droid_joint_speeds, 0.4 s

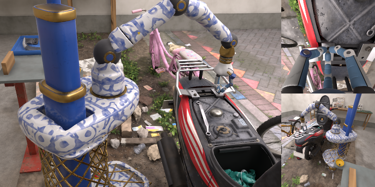R joints 34 51 0 78 0 52 -145, 526 -306 59, -1 0 -100, -37 93 1, 7, tips 0 -12 146, 11 5 145, -10 5 146. Torso joints 478. Base. Camera -671 -775 705, 68 55 -49, 64 -76 3

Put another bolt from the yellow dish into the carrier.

[0.00, 0.03, 0.00, -0.01, 0.00, -0.02, 0.00, 1.00, 0.000, 0.000, 0.000, 0.000, 0.000, 0.000, 0.000, 0.000, 0.000, 0.000, 0.000, 0.000, 0.000]
